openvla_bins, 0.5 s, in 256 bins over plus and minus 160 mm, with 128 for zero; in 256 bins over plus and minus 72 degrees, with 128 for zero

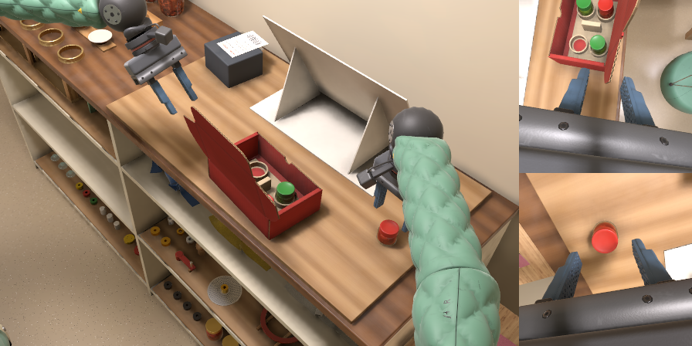R 259 77 1098, -1 69 72, -61 -58 54, 64. L -157 -144 1146, 48 81 34, -77 58 -27, 40. Base. Camera 939, 1 -69 -72

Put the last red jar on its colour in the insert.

129 155 154 128 128 128 149 128 128 128 128 128 128 93 128 128 128
